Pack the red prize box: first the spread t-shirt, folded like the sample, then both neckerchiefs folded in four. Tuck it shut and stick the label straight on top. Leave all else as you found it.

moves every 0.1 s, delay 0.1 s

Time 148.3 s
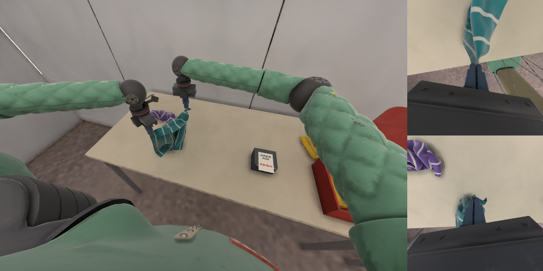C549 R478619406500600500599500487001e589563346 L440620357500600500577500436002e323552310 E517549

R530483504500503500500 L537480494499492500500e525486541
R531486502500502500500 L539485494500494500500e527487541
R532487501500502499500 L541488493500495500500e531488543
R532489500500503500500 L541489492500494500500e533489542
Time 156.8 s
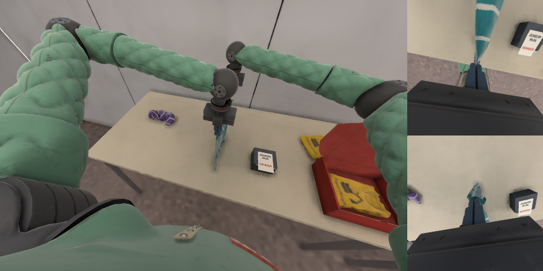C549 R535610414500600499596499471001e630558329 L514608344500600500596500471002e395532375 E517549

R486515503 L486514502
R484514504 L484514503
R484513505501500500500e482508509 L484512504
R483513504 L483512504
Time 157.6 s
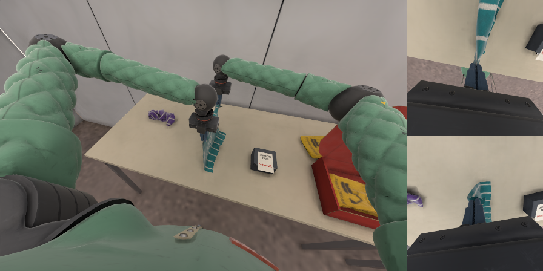C549 R522623418501600500596499471001e618565335 L500621348500600500596500470002e380541369 E517549

R484513504 L483514504e481509490
R484513504e478509508 L484513503e483509491
R484513503 L484513504e484509491
R484512503 L484513504e483509490
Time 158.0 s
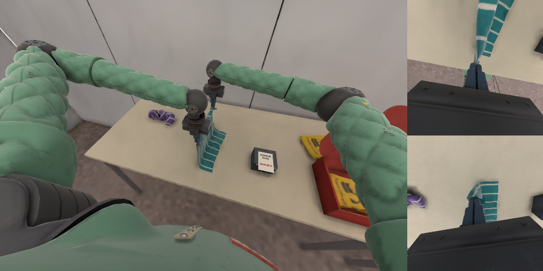C549 R514630420501600500596499471001e611568338 L493627350500600500596500470002e372544365 E517549

R483514503 L484514503e484510490
R484513504 L484513504
R483511504 L484512504
R484516503 L483515503
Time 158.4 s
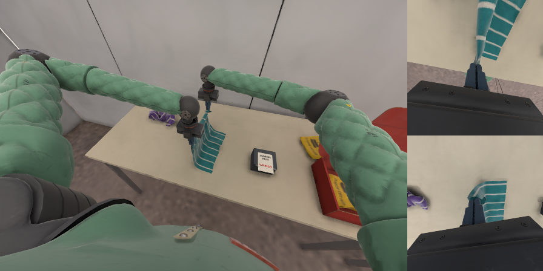C549 R507637423500600500596500471001e604572340 L486635352500600500596500470002e365548360 E517549

R483513504 L483513504
R483513504 L483514504
R483512504 L483513504
R483511504 L483512504
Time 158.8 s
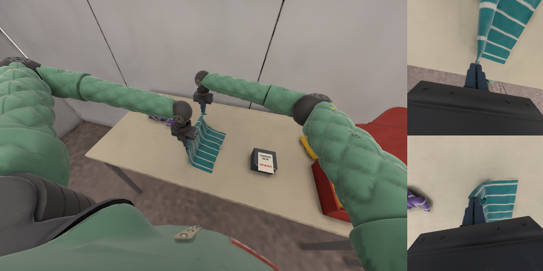C549 R499645425500600500596499471001e596576342 L477642355500600500596500470002e358552355 E517549

R482512504 L483512504
R482512504 L482512504e486503488
R483511504e471508505 L483512504
R483511504e471505504 L483512504
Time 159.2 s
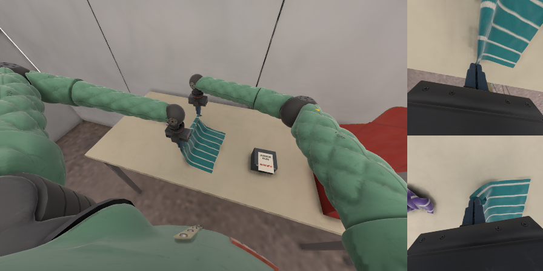C549 R491650428501600500596499471001e587579344 L469648357500600500596500470002e351553349 E517549

R482510504e469507503 L483512504
R483511504 L482512504
R483511504 L483511504
R484510504 L485510504
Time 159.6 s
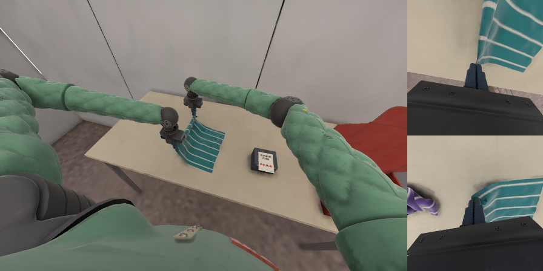C549 R483656430501600500596499471001e578581345 L461653360500600499596500470002e346555343 E517549

R486509503 L487509503
R490506502 L490507502
R494503501 L493504501
L497501499
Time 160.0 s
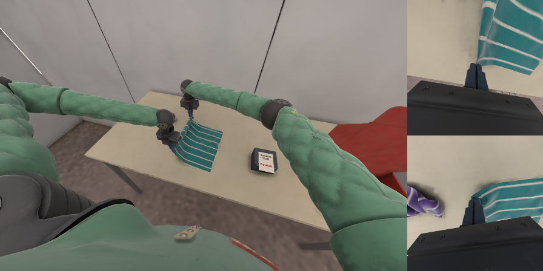C549 R478660432500600500596499471001e570584345 L456658362500600500596500471002e342557339 E517549

hold
hold
L501498499
hold
hold
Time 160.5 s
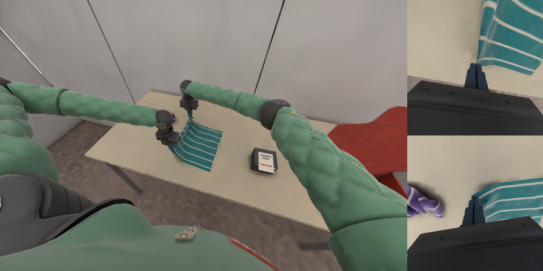C549 R477660432500600500596500471001e569584345 L455658362500600500596500470002e341557338 E517549

R503498497 L504498497
R507497496 L507497496
R511495495 L511495494
R514494493 L513494493
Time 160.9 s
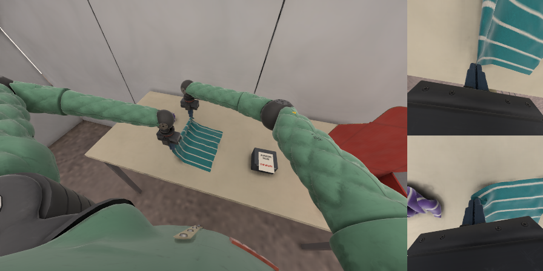C549 R479660431500600500596500471001e571584345 L458657361500600500596500470002e342557339 E517549

R517494492 L516494492e511499513
R518494491 L519494491500499499500e515499515
R520495490499500499500 L520494490500499498500e514499514
R520496490499500497500e507497500 L520496490499500497500
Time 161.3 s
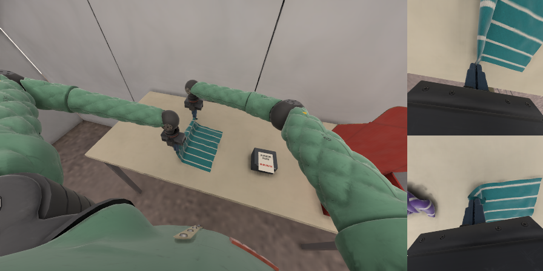C549 R486658428501600500596499471001e579584344 L464656358501600500596499471002e347557344 E517549

R520498490498500495500e502495501 L520498490498500495500
R520499490498500493500 L520500489498500493500
R520502489497501491500 L520502489498500491500
R521501489497501489500 L522503489497500489500
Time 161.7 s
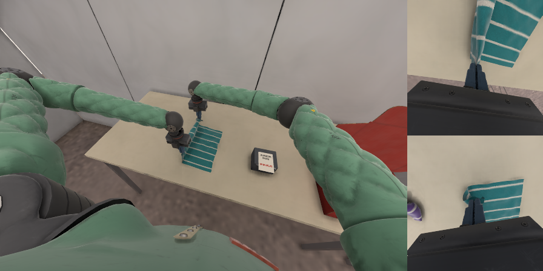C549 R494658424509600497595491471001e585581344 L473655354509600497595491471002e350557348 E517549

R521502489496500488500 L522504488496500488500
R521503490496500489500 L522505489497500488500
R520505490497500489500 L521506490497500489500
R518507491497500490500 L519508491497500489500
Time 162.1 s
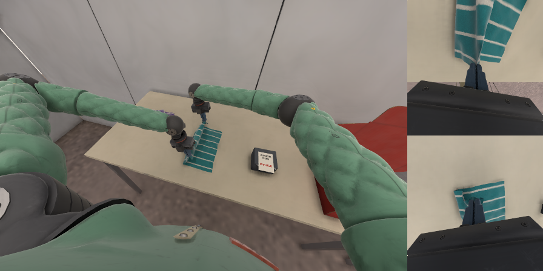C549 R504660420526596492592473471001e585579344 L482658349525596492592473472002e351561348 E517549

R517508491497500490500e485500502 L518510491497500489500e502511501
R517509491497500489500 L517512491497500489500e503510501
R516509492497500489500 L516512491497500490500
R515510492497500490500 L516513491497500490500
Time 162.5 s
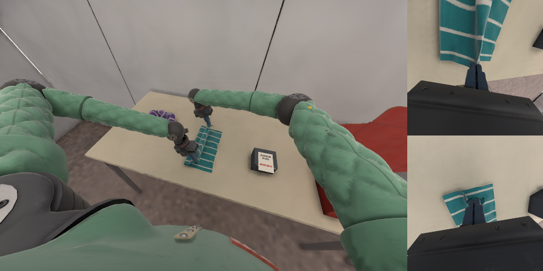C549 R511665417541590488586457473001e583578345 L490663346540591487587458474002e351566348 E517549

R513509492497500491500 L514511493498500491500
R512507493497500492500 L512508494498500492500
R510505495498500494500 L509506494498500494500
R507503496499500496500 L507504495499500496500
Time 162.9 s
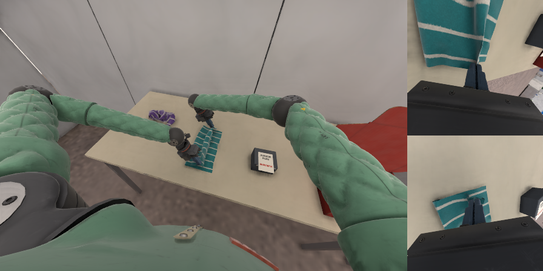C549 R516669414552584484580446475001e580580345 L495668344551584484581446476002e352571348 E517549

R504501497
L502500498500500499500
L501499498
hold
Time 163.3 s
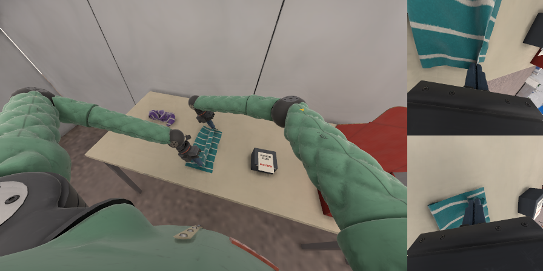C549 R518670414554583483579444476001e579580345 L497669343554582483579443476002e352573348 E517549

hold
hold
R499497499500500499500 L501498499500500499500
R498495499499500497500 L500496499499500498500
R497493500499500496500 L499495498499500497500
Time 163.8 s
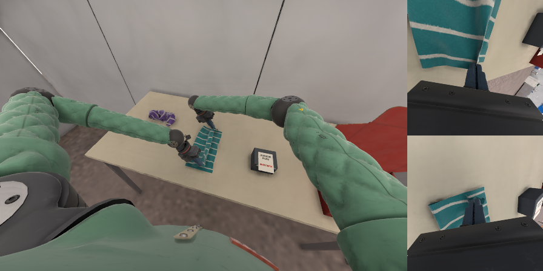C549 R517670414555582483578443476001e578580345 L497669343555582483578442476002e352573348 E517549

R496492500499500496500 L498494499499500496500
R496492500499500495500 L498493499499500495500
R496492500499500495500 L499493499499500495500
R496492501499500495500 L499493498499500495500
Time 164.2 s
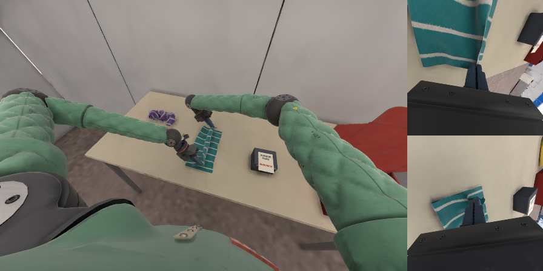C549 R515667415560578481574437477001e573579346 L496667343560578482574437477002e349572345 E517549

R497492501499500495500 L499494499499500495500
R497493500499500496500 L500495499499500496500
R498495500 L500496498499500498500
R500497499 L500497498499500499500
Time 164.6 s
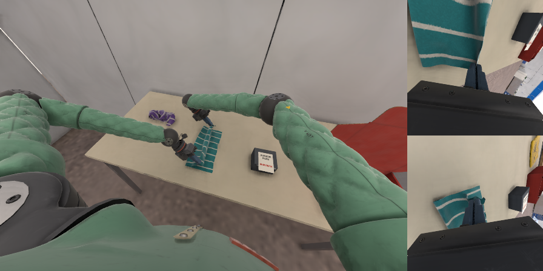C549 R514665415565574480570432478001e568579347 L495665343565574481570433478002e346572342 E517549

hold
hold
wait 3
L502499497
hold
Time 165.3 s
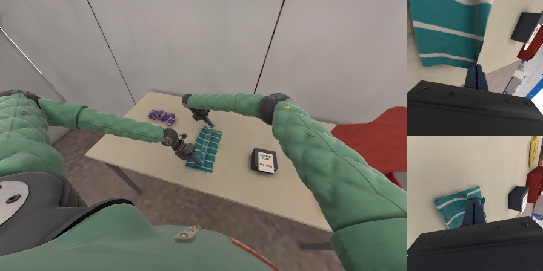C549 R514664416565573480570432478001e567578347 L495665343565573480570432479002e346572341 E517549

R501498499
hold
hold
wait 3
R501500498500500501500 L501501498501500502500e504499505
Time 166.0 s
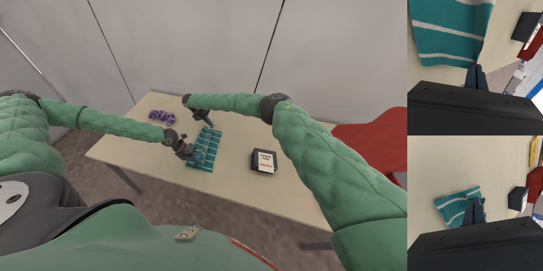C549 R514664416565573480570432478001e567578347 L495665343565573480570432479002e346572342 E517549

R502503498501500503500 L501504498501500503500e507498508
R503506498502500505500 L502508498502500506500e510502510
R502508498502500508500 L501511498502500508500e511503511
R497509499503500511500 L498511499503500510500e514502512
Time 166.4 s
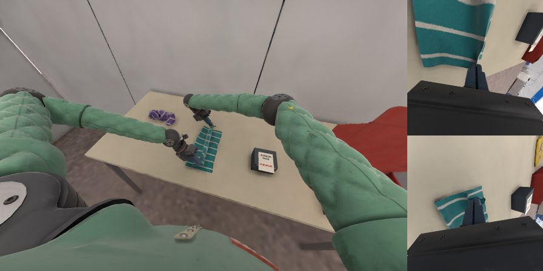C549 R514666416561577482574437477001e570579346 L495667343560577481574437477002e348571344 E517549

R494509500504500512500 L495510500504500512500
R491509501504500513500e505509498 L493509501504500514500
R490509502504500513500 L492508501504500514500
R490508503504500514500 L491507501505500514500
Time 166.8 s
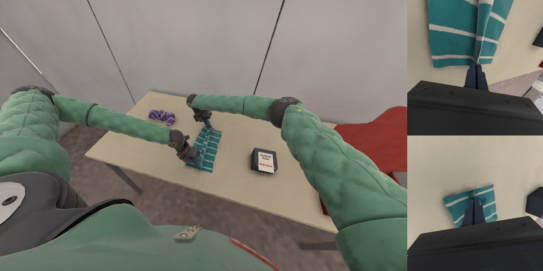C549 R511671416546588486584452474001e577581345 L493672344546588486584452475002e353572349 E517549

R491508502505500515500 L492507501505500515500
R492509501505500516500 L493507500505500516500
R492509501505500515500 L493506501505500516500e523498519
R494505501504500512500 L495504501504500512500e519496516
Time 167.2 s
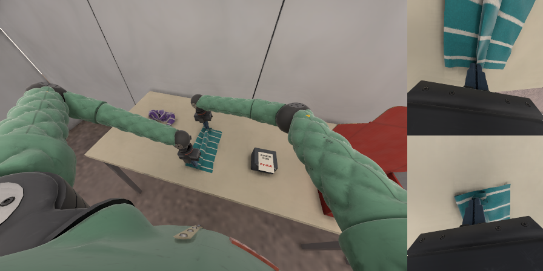C549 R507675418525597492592474472001e585586343 L489676345525597492592474472002e359572354 E517549

R496503500502500509500 L497502500502500508500
R498500499 L498501499501500505500
R499499498501500501500 L499499499
hold
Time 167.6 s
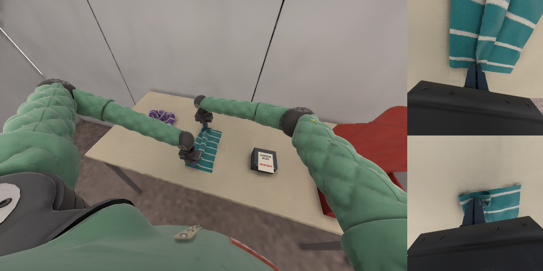C549 R504677418515599495594484471001e589589341 L487677345514599495595485471002e365571359 E517549

hold
R501498499
hold
R498498500501500502500 L500499499501500501500
R494498501501500505500 L498499499501500504500
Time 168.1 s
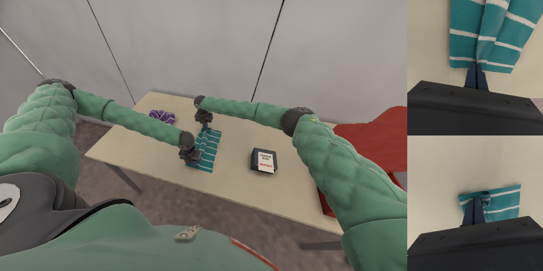C549 R505677418515599495594484471001e590589341 L487677345514599495595485471002e366571359 E517549

R492499501502500506500 L496499499502500506500
R492499501502500506500 L496500500502500507500
R492499501502500506500 L496500500502500507500
R491499502502500507500e495506499 L497499500502500507500
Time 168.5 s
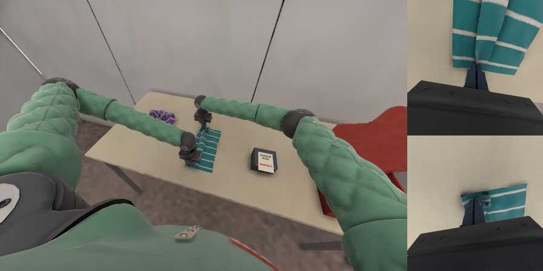C549 R501677419507600498595492471001e591591340 L485678346507600498595493471002e368571361 E517549

R493499501502500506500 L498499500502500505500
hold
hold
hold
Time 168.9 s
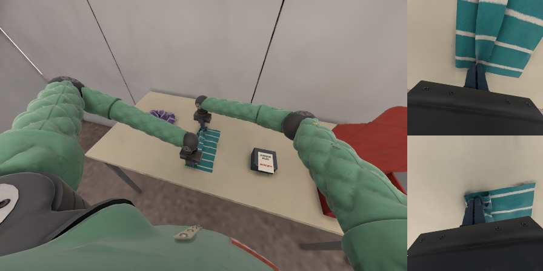C549 R498678420500600500596500470001e592592339 L484678346500600500596500471002e371571363 E517549

L500498499
R500498499
hold
L500499499
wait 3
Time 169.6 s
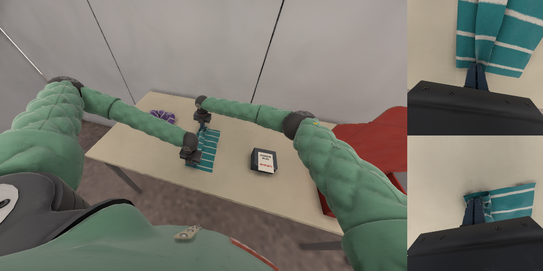C549 R498678420500600500596500470001e592592339 L484678346500600500596500471002e371571363 E517549

R503497498500500498500 L503498498500500499500
R506496497499500497500 L505497497499500497500
R509495496498500495500 L508496497498500495500
R513495495498500493500 L510496496498500494500
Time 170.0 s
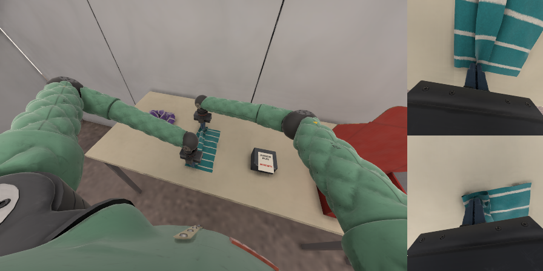C549 R500677420503600499595497470001e592592339 L485677346503600499596496471002e371571363 E517549

R513496494499500494500 L512497496499500494500
R513498495499500497500 L513499496499500496500
R513499495499500498500 L514500495499500498500
R512499496499500498500 L514500496e512502508
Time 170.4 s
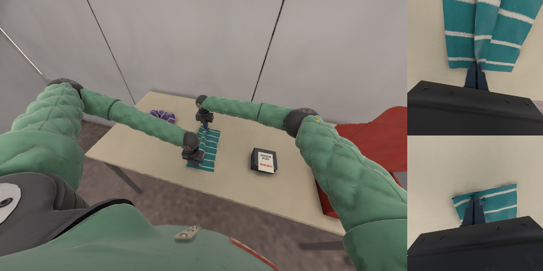C549 R505676418510599497595489471001e593590340 L490677345510599497595489471002e370572362 E517549

R512500496 L513499496500500498500e511502506
R512499495500500499500 L513499496
R512499495500500498500 L513499495500500498500
R511499495 L513499496
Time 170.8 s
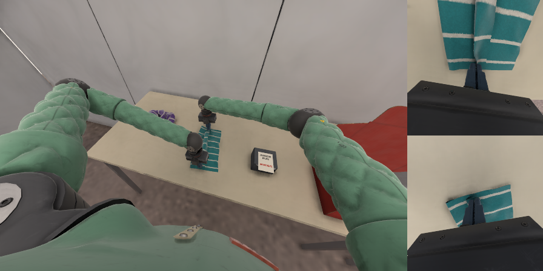C549 R510676416513599496595487471001e596589339 L496677343513599496595487471002e374573365 E517549

R509499496499500499500e497500501 L510500497500500499500
R507499497 L507500498
L503499498
hold
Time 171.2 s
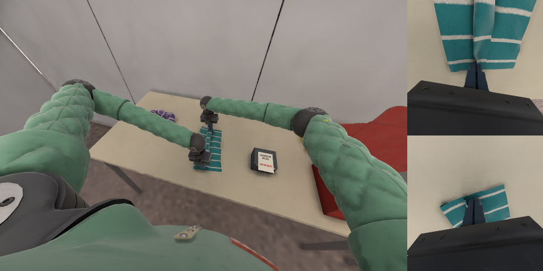C549 R513677416514599495594485471001e599588338 L499677343514599496595485471002e378575366 E517549

hold
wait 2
R499496499 L499496499
R498493500 L497493500500500501500
R495488501501500501500 L495488501
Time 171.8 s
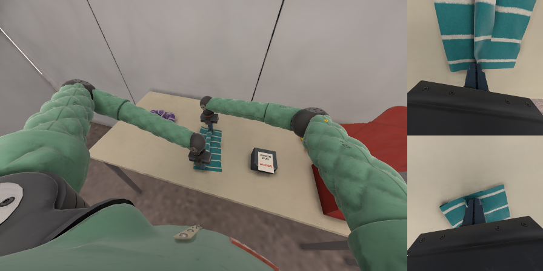C549 R513676415514599495594485471001e599588338 L499677343514599496595485471002e377575366 E517549

R493485501501500502500 L493485501500500502500
R491482502501500503500 L490482501501500503500e494486499
R490481503501500503500 L488480502501500503500e493483498
R489481503501500503500 L486480503501500503500e490486495
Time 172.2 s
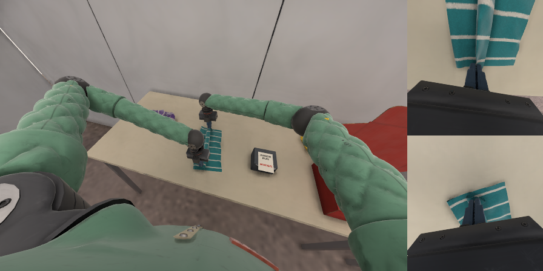C549 R511672416512599496595487471001e599586339 L497672343512599496595487471002e375571365 E517549

R487483503501500503500 L485482503501500504500e488487495
R486484504501500503500 L484484504501500504500
R486484505501500504500 L484484505501500503500
R486485504501500504500 L483484504501500503500
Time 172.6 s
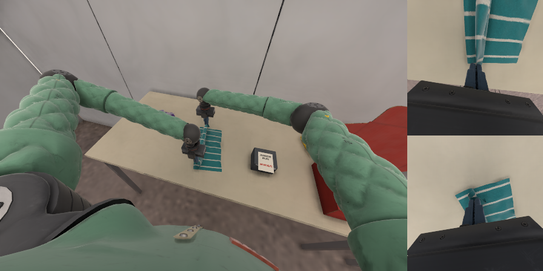C549 R505665418508600497595492471001e597584340 L490664345508600498595492471002e369564363 E517549

R486486504502500503500 L483485504501500504500
R485487504502500503500 L482486505501500504500
R486489504501500503500e483498505 L482488505501500503500
R485492504 L481492505
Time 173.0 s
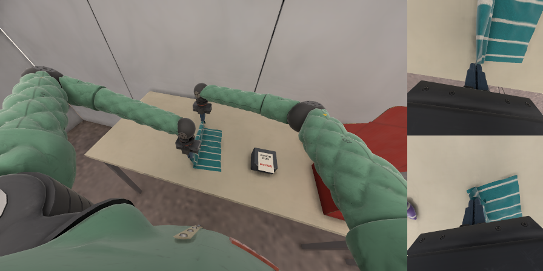C549 R499659421503600499595497470001e594583341 L482658348503600499596497471002e363560358 E517549

R484495505501500501500 L480495505500500502500e484492488
R484499504 L480498505
R484501505 L480499506
R484501505 L480501505
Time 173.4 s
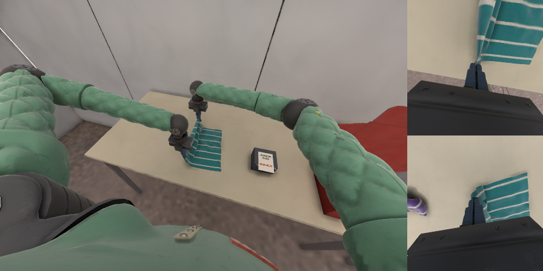C549 R491657424500600500596500470001e588582343 L472655351500600499596500471002e355557352 E517549

R482501505 L478501506
R483501505 L478501506
R483501505 L479501506
R485501505 L481501505
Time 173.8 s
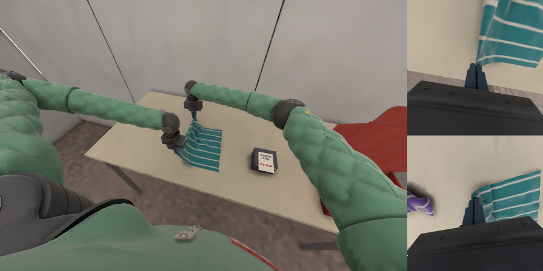C549 R484658426500600500596500470001e579583344 L464656354500600499596500471002e346557344 E517549

R487500504e473501502 L484500504
R492500503 L488500503
R495499501 L493499502
L497499500
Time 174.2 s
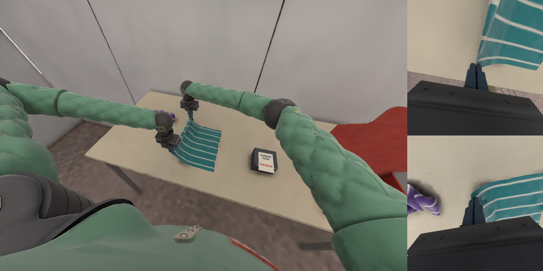C549 R478659429501600500596500470001e572583345 L456657357500600499596500471002e341557337 E517549

R500498499
hold
hold
R496508500 L496509500
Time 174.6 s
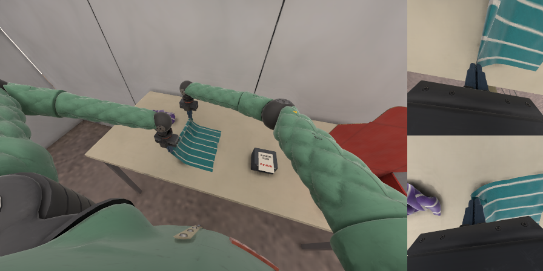C549 R477660429500600500596500470001e571583345 L455657357500600499596500471002e340557337 E517549

R492518501 L492520501e499504500
R490523501 L490525501e502507501
R491522501 L491525502501500500500e500506501
R492521501 L492525501
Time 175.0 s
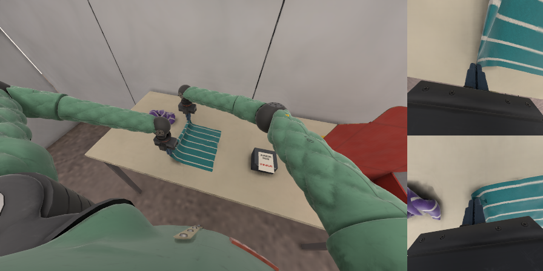C549 R474668430500600500596499470001e566587345 L452666358500600499596500471002e340558336 E517549

R492518501 L492521501
R495512500 L495513500
hold
hold
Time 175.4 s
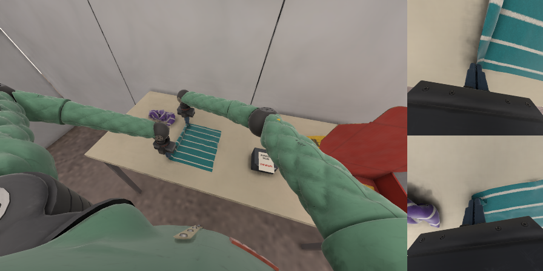C549 R471675431500600500596500470001e560592344 L449674359500600500596500471002e340561336 E517549

hold
R501498499500500500531 L501499499500500500530
hold
hold
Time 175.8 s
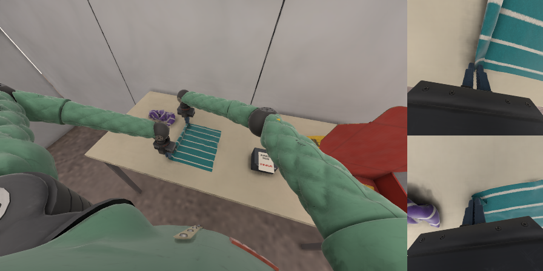C549 R471675431500600500596500470012e560592344 L449674359500600500596500471019e340561336 E517549

hold
hold
R501498498
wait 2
R501491498500498500500 L501492499500502500500
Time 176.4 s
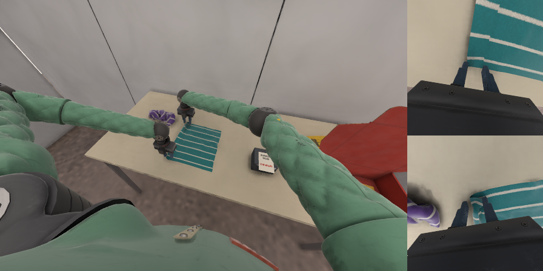C549 R471675431500600500596500470032e560592344 L449674359500600500596500471032e340561336 E517549

R501484498500496500500 L502485500500503500500
R503477497500494500500e496489503 L503478500500505500500
R504474496500493500500 L505475499500508500500
R509477494500490501500 L511479497500511500500
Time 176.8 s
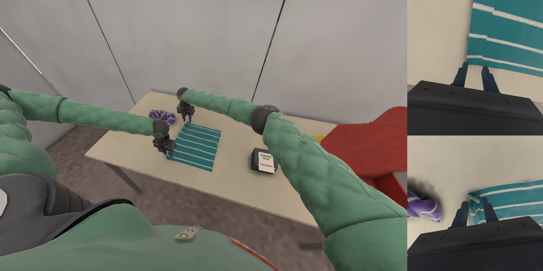C549 R471670431501600500597499476032e562588344 L449669359500600500594500467032e339559335 E517549

R514483492500486500500 L516485496500513501500
R519492492500485500500 L521492495500514501500e516497520
R520498492500484500500 L522498494500515500500e519497522
R521501491499484500500 L523501493500516500500
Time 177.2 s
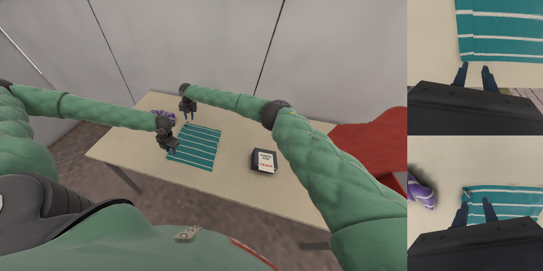C549 R477663428500600500600500494032e571585345 L456663358500600500586500450032e342558339 E517549

R521500489499483500500 L523501493500516500500
R522499489500483500500 L523500493500515500500
R521500490500484500500e513501498 L523500493500515500500
R522500490500484500500e514499498 L524500493500516500500
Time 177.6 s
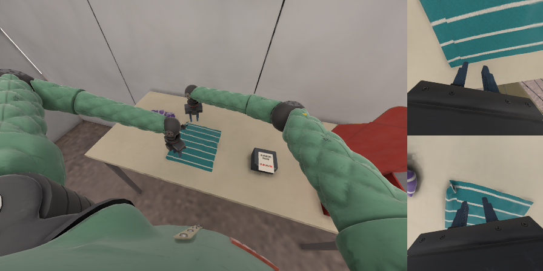C549 R484664425500600500599500517032e581585344 L464664356500600500574500433032e351558348 E517549

R521500490500484500500 L524501493500516500500
R521500491500483500500 L523501493500515500500
R521500491499483500500 L523500493500515500500e524500519
R521500490499484500500 L523500493500516499500e527497519
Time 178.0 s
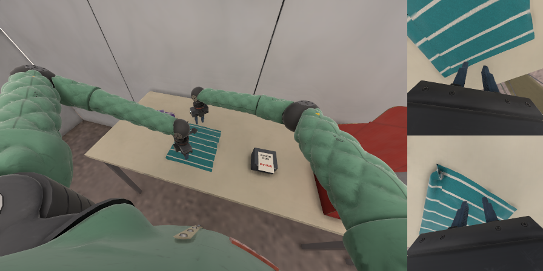C549 R495665421500600500590499544032e591583342 L475665353500600500553500415032e361558357 E517549

R521500490500484500500 L523501493500516499500e526498518
R522501489500483500500 L524500493500516500500e526503517
R522500490500484500500 L523500493500515500500e526502516
R522501490500484500500 L523501493501516500500
